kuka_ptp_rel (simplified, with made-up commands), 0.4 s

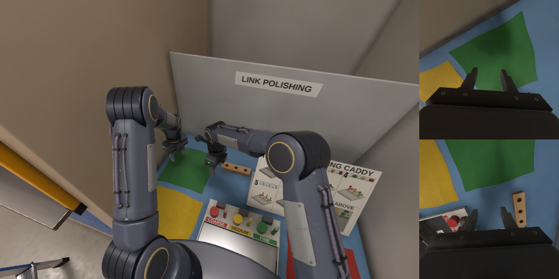R joints -38 66 2 69 -20 60 -28, 472 143 137, 0 0 -100, 98 -18 0, 52. L joints 0 43 -25 90 -4 44 44, 499 349 107, 0 1 -100, 86 -51 0, 52. Torso joints 592. Base. Camera 49 27 786, 65 22 -73, 32 -95 0

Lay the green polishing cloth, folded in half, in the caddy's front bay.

R: PTP_REL {A1 0.72, A2 8.56, A3 1.53, A4 -11.03, A5 -0.85, A6 2.60, A7 -5.90}
L: PTP_REL {A1 2.16, A2 3.68, A3 -2.08, A4 -3.57, A5 4.56, A6 -0.36, A7 8.02}
